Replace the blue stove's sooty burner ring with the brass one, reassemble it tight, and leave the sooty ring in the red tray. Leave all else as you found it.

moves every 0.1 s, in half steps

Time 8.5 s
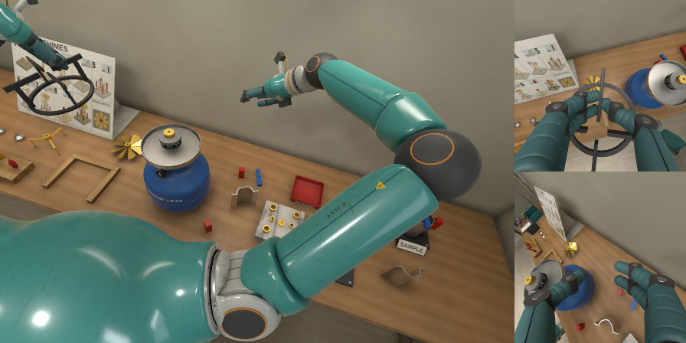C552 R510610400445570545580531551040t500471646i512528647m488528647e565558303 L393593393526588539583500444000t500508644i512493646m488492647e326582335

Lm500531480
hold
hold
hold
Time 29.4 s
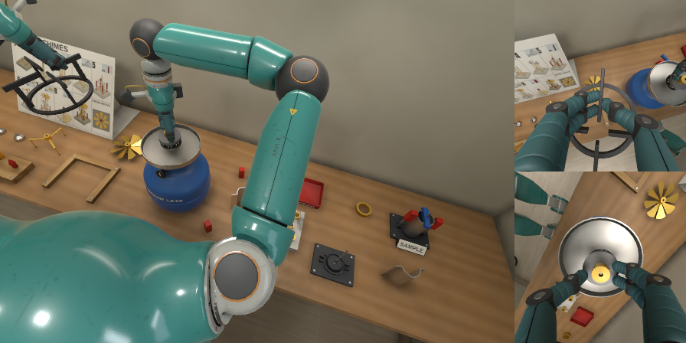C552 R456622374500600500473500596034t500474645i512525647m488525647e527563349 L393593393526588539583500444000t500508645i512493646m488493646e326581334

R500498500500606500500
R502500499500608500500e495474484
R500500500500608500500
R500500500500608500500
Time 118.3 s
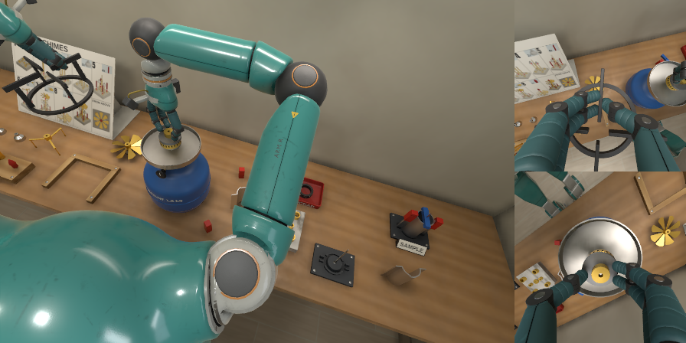C552 R456622374500600500422500563034t500474646i512525647m488525647e527567351 L393593393526588539583500444000t500508645i512493646m488493646e326581334

R500502500499394498500e498522511
R500500500499394498500
R500498500500392500500
R500500500500394500500e503520508
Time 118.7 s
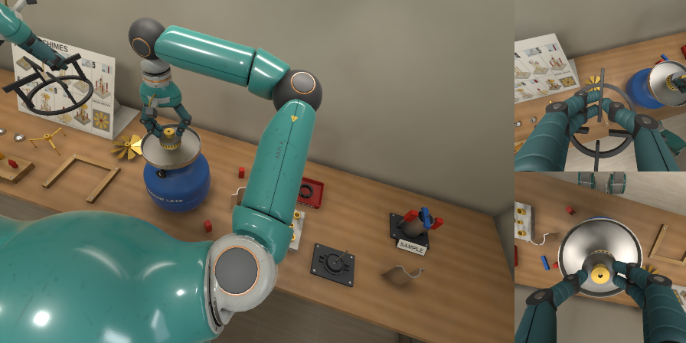C552 R456622374500600500401500489034t500474646i512525647m488525647e527573354 L393593393526588539583500444000t500508645i512493646m488493646e326581334

R500500500502394499500
R499500498502394499500
R499500498500392500500e500520507
R500500500500392500500
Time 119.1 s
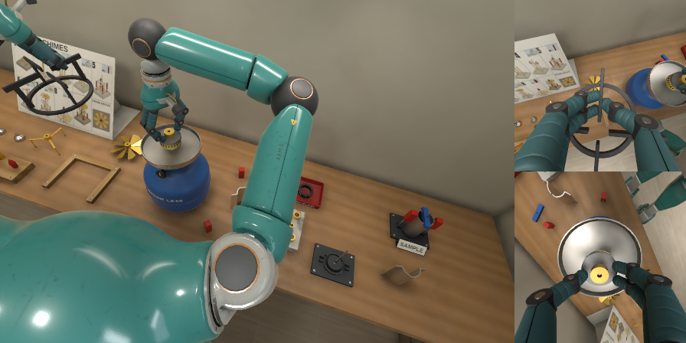C552 R456622374500600500438500421034t500474646i512525647m488525647e527577356 L393593393526588539583500444000t500508645i512493646m488493646e326581334

R500500500500394500500
R500500500502394499500e499516506
R500500500502392499500
R501500497500394500500t500504500i500496500m500495500e499508503
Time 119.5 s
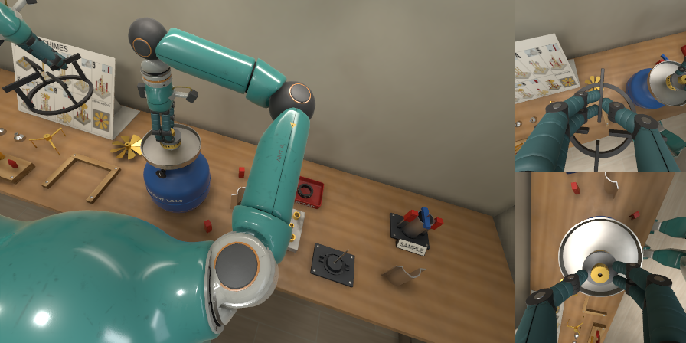C552 R456622374500600500513500401034t500474646i512525647m488525647e527581357 L393593393526588539583500444000t500508645i512493646m488493646e326581334

R500502500500394500500t500505500i500495500m500494500e503496498
R500502500502396499500t500505500i500495500m500494500
R500502500502406499500t500505500i500495500m500494500e501508502
R500500500500426500500t500505500i500495500m500494500
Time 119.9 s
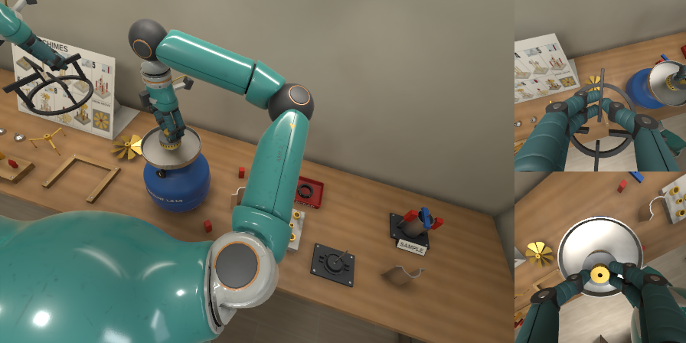C552 R456622374500600500577500436023t500479646i512519647m488519647e527582357 L393593393526588539583500444000t500508645i512493646m488493646e326582334

R502500499500458500500t500499500i500495500m500494500
R501500497500484500500t500499500i500495500m500494500
R502500499500496500500i500498500m500499500
R500500500500502500500t500508498i500497499m500497498
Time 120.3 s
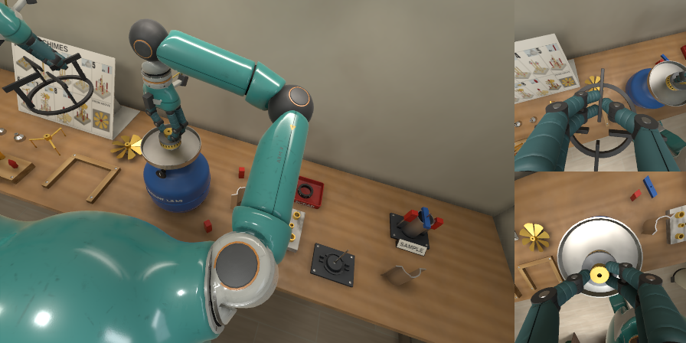C552 R456622374500600500588500453019t500478646i512515647m488514648e527583357 L393593393526588539583500444000t500508645i512493646m488493646e326582335

R498500501500528500500t500513496i500494498m500494497
R500500500500558500500t500516494i500491496m500490496
R500500500500586500500e503480493
R502500499500604500500i500490496m500489496
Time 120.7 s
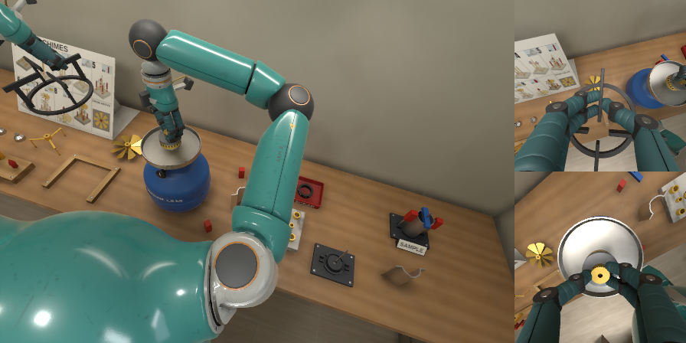C552 R456623374500600500564500423016t500481645i512515646m488514647e527581357 L393593393526588539583500444000t500508645i512493646m488493646e326582335

R502500499500610500500
R502500499498610501500e503482493
R502500499498610501500
R502500499500610500500e505476490
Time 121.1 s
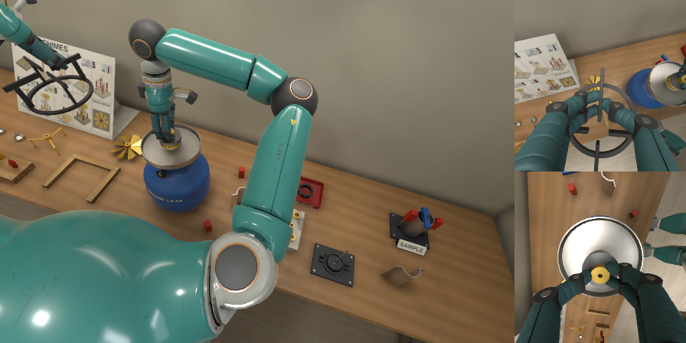C552 R456623375500600500488500401016t500481645i512515646m488514647e527577356 L393593393526588539583500444000t500508645i512493646m488493646e326581334

R502500499500612500500
R502500499500610500500
R501500497498612501500e501476490
R502500496498610501500
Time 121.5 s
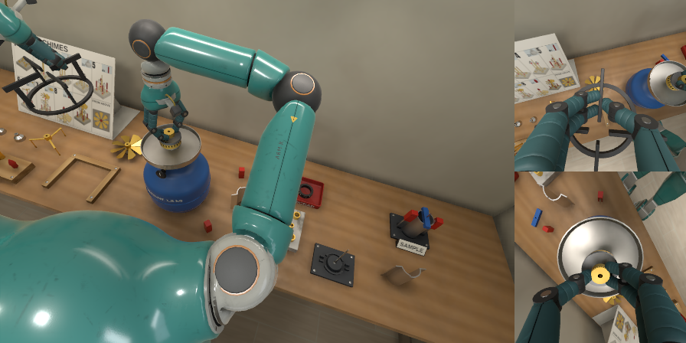C552 R456623375500600500419500441016t500481645i512515646m488514647e527572354 L393593393526588539583500444000t500508645i512493646m488493646e326581334

R501500497500612500500
R501500497500612500500
R501500497500612500500
R501500497498610501500
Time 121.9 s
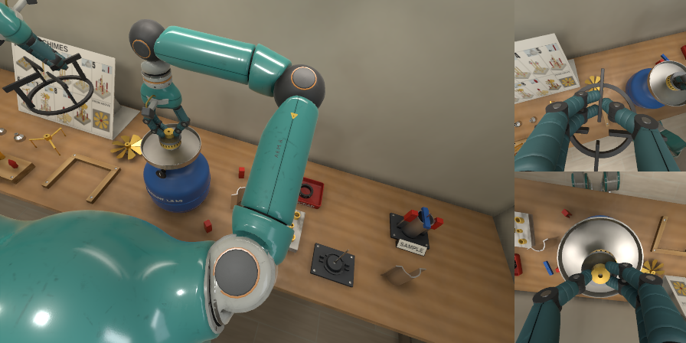C552 R456623375500600500402500519016t500481645i512515646m488514647e527568352 L393593393526588539583500444000t500508645i512493646m488493646e326581334

R501500497498612501500
R501500497500612500500e498474487
R501500497500612500500
R501500497500610500500e496474486
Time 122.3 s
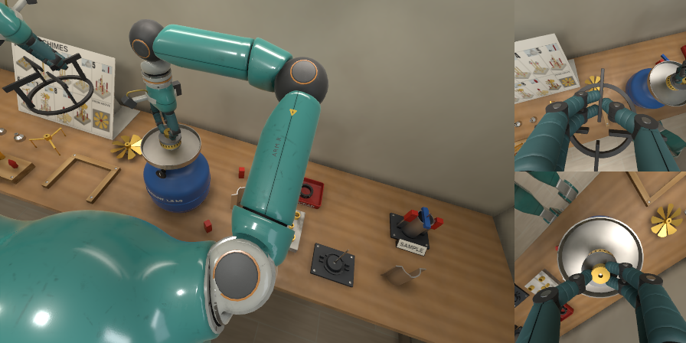C552 R456623374500600500448500585016t500482645i512515646m488514647e527564350 L393593393526588539583500444000t500508645i512493646m488493646e326581334

R499500498500610500500
R499500498500610500500e495472484
R500500500499612503500
R500500500501610502500e494472483
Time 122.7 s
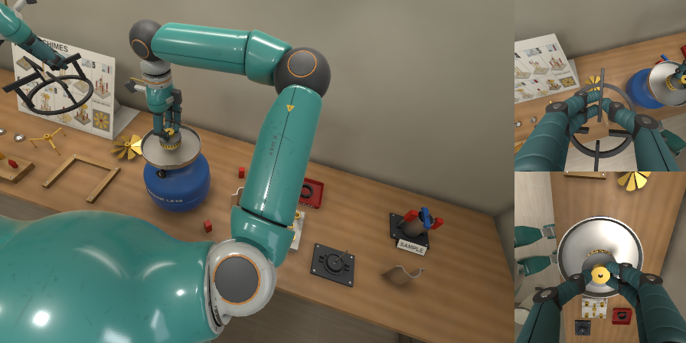C552 R456623374500600500527500596016t500482645i512515646m488514647e525558347 L393593393526588539583500444000t500508645i512493646m488493646e326581334

R500500500500610500500
R500500500500610500500
R501500502498612501500
R503500501498610501500
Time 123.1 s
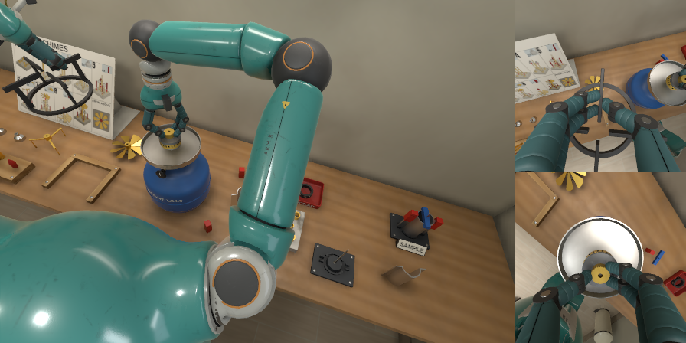C552 R456623374500600500589500546016t500481645i512515646m488514647e523553344 L393593393526588539583500444000t500508645i512493646m488493646e326581334

R503500501500596500500
R503500501500576500500t500510496i500493497m500492497
R503500501500544500500t500504499i500498499m500497499
R503498501500518500500t500499500i500501500m500501500
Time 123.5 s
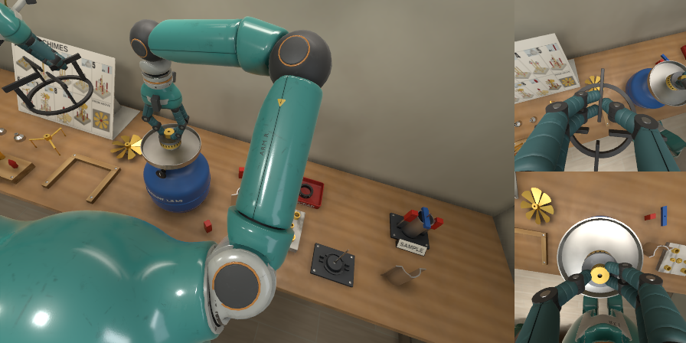C552 R456623374500600500600500493017t500480645i512515646m488514647e522550341 L393593393526588539583500444000t500508645i512493646m488493646e326581334

Rt500499500i500503500m500503500
Rt500498499i500504500m500504500
Rt500497499i500505500m500505500
R500500500t500494500i500508500m500509500
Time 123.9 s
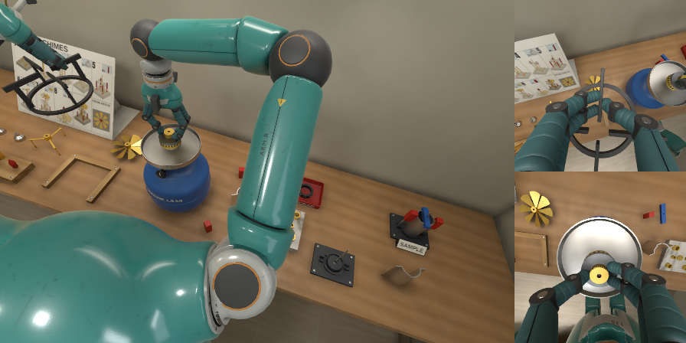C552 R456623374500600500600500491024t500477645i512519646m488518647e522550341 L393593393526588539583500444000t500508645i512493646m488493646e326581334

Rt500494500m500507500
Rt500498500
R499500498500498500500t500501500
R499498498500488500500e498496497
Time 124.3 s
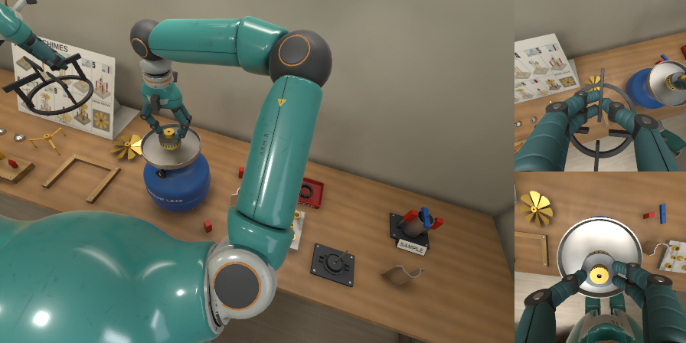C552 R456623374500600500600500491035t500473645i512525646m488525647e522550341 L393593393526588539583500444000t500508645i512493646m488493646e326581334

R499498498500472500500
R500498500502446499500
R500500500502422499500
R500500500500406500500e511522514
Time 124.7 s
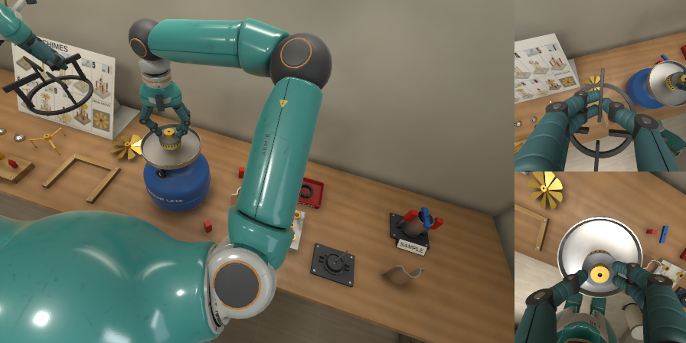C552 R456622374500600500596500528034t500474645i512525646m488525647e523552343 L393593393526588539583500444000t500508645i512493646m488493646e326581334

R500500500500396500500
R500500500500394500500
R502500499500394500500e510524515
R500500500500394500500
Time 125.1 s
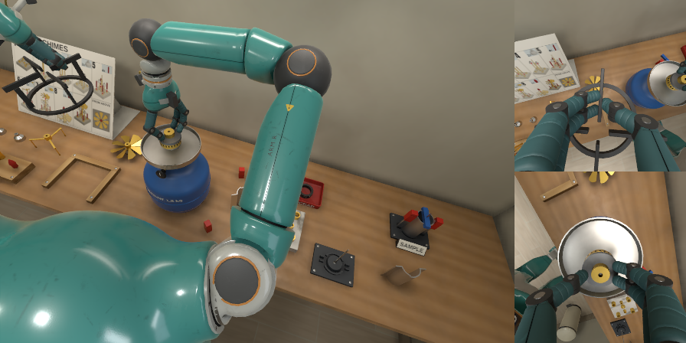C552 R456622374500600500549500587034t500474645i512525646m488525647e525558346 L393593393526588539583500444000t500508645i512493646m488493646e326582334

R499500498500392500500
R499502498500392500500e504524514
R500500500502392499500
R500498500502392499500
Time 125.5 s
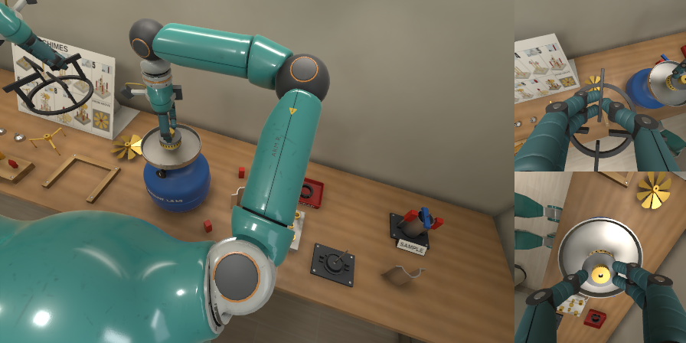C552 R456622374500600500471500596034t500474645i512525646m488525647e527563349 L393593393526588539583500444000t500508645i512493646m488493646e326581334

R500500500500394500500e503524512
R500500500500394500500
R499500498502392499500
R499500498502394499500e499520510
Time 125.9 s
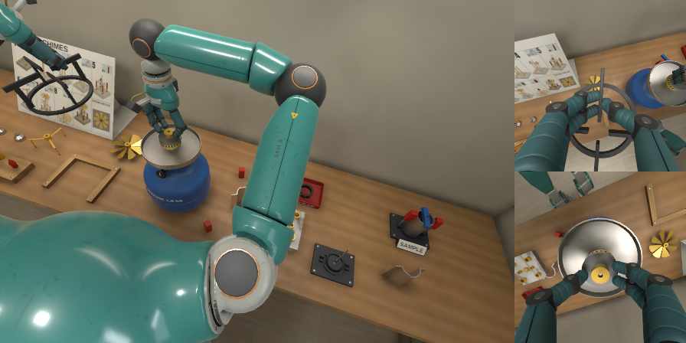C552 R456622374500600500411500547034t500474645i512525646m488525647e527569352 L393593393526588539583500444000t500508645i512493646m488493646e326582334

R500500500499394498500
R502500499499392498500
R500500500500392500500e500516507
R500500500500392500500
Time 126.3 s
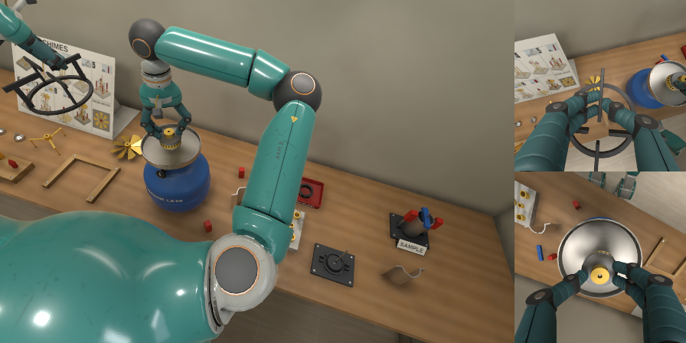C552 R456622374500600500402500480034t500474645i512525646m488525647e527573354 L393593393526588539583500444000t500508645i512493646m488493646e326582334

R500500500502394499500
R500502500502394499500
R500500500500394500500e502518506
R499500498500392500500
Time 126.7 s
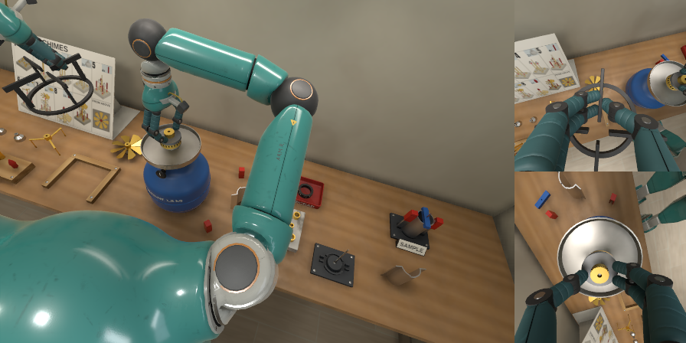C552 R456622374500600500454500411034t500474645i512525646m488525647e527577356 L393593393526588539583500444000t500508645i512493646m488493646e326581334

R499498498500394500500
R500500500502394499500e499516506
R500500500502394499500t500504500i500497500m500496500
R500502500500392500500i500496500m500495500
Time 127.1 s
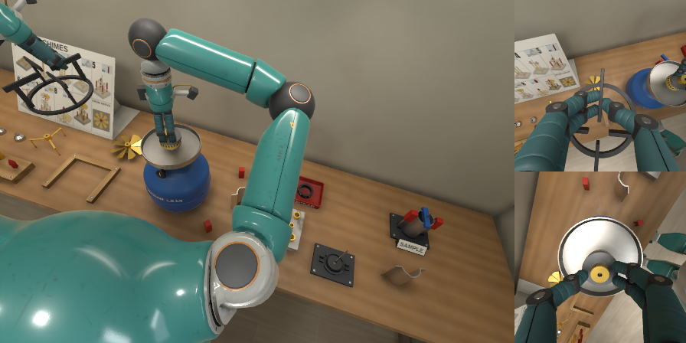C552 R456622374500600500531500405032t500475645i512525646m488524647e526581357 L393593393526588539583500444000t500508645i512493646m488493646e326581334

R500502500500394500500t500504500i500496500m500495500e499520506
R502502499500408500500t500504500i500496500m500495500
R502500499502426499500t500504500i500496500m500495500
R500500500502456499500t500499500i500496500m500495500
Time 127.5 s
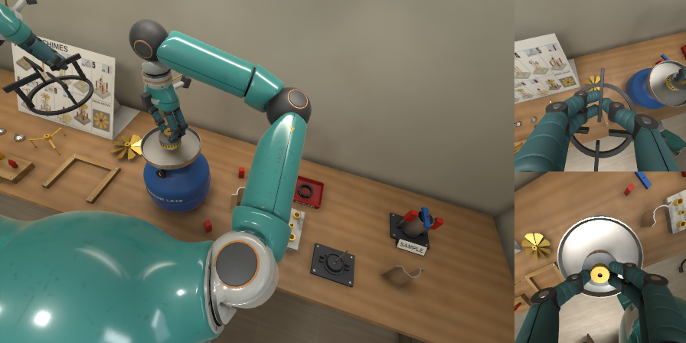C552 R456623374500600500584500445022t500479645i512520646m488518647e526585358 L393593393526588539583500444000t500508645i512493646m488493646e326582334

R499502498500484500500t500499500i500496500m500495500
R499500498500496500500i500496500m500495500
R500500500500502500500i500496500m500499500
R500500500500528500500t500503499i500499500m500497499e503492498
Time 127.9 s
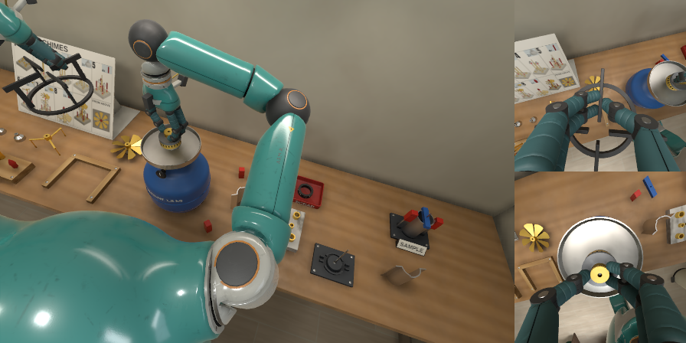C552 R456623374500600500587500451020t500478646i512516647m488514647e526585358 L393593393526588539583500444000t500508645i512493646m488493646e326582334

R500500500500560500500t500508497i500496498m500494497e505478492
R500500500500586500500t500513496i500492497m500490496e508462487
R500500500498602501500t500512496i500492497m500490496e507460486
R500500500499610503500t500510497i500493498m500492497
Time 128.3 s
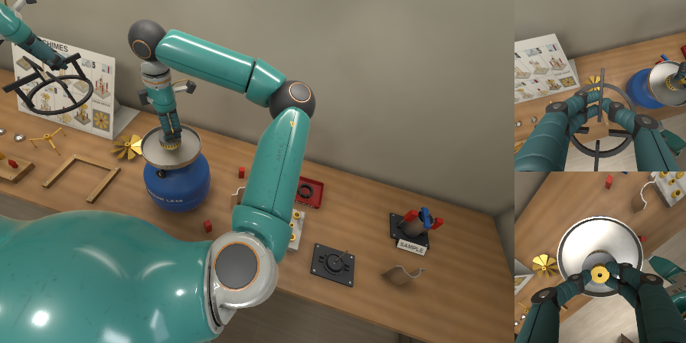C552 R456623374500600500547500412016t500481645i512515646m488513646e527579356 L393593393526588539583500444000t500508645i512493646m488493646e325581334

R502500499500612500500t500508498i500494498m500493498
R502500499500610500500t500510497i500493498e502478492
R502500499500612500500t500509497i500495498
R502500499498612501500t500510496i500494497m500493497
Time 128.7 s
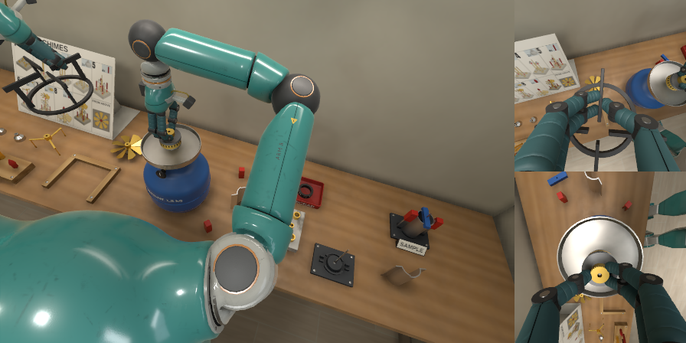C552 R456623374500600501467501406016t500480645i512515646m488513646e527574355 L393593393526588539583500444000t500508645i512493646m488493646e326582334

R502500499498610501500t500511496i500493497m500491497e501476490
R503500498498610501500t500512495i500492497
R502500496500610500500t500512496
R502500496500610500500m500491496
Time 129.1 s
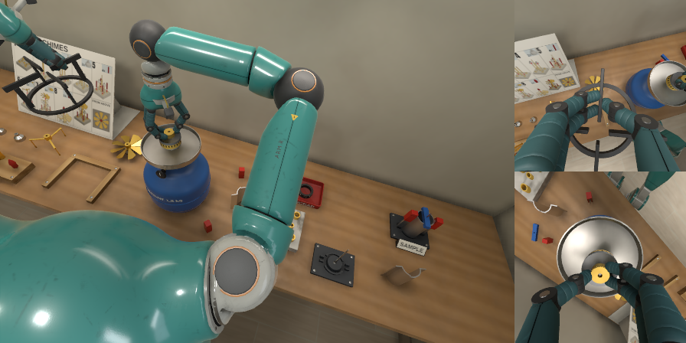C552 R456623375500600500408500460016t500481645i512515646m488513647e527570353 L393593393526588539583500444000t500508645i512493646m488493646e326581334

R502500496498612501500
R501500497498610501500
R499500496498610501500
R499500496498612501500e495476489
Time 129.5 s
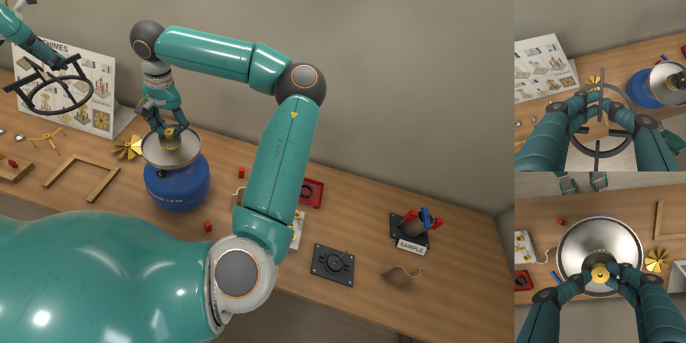C552 R456623375500600500408500540016t500481645i512515646m488513646e527567351 L393593393526588539583500444000t500508645i512493646m488493646e326581334

R499500496498610501500
R499500496500610500500e493472485
R498500497500610500500
R498500497498612501500e493472485
